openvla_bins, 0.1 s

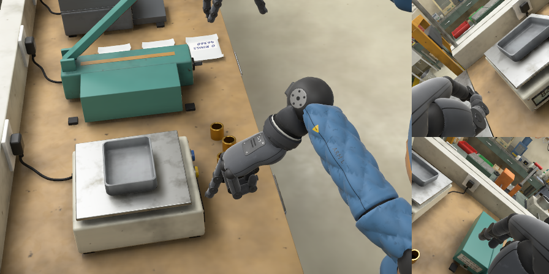R 68 -280 1529, 5 78 62, -99 12 -7, 96, tips 17 -13 122, 29 106 124, 6 107 125, -18 107 121. L 67 96 1195, 5 78 62, 99 -12 7, 0, tips 36 -78 95, 29 -107 123, 6 -40 66, -13 -37 62. Camera 1004, -5 -78 -62

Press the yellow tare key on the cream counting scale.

128 128 128 128 128 128 255 128 128 128 128 128 128 128 128 128 128 128 128 130 128 137 120 131 136 0 128 128 128 128 128 128 128 128 128 128 128 128
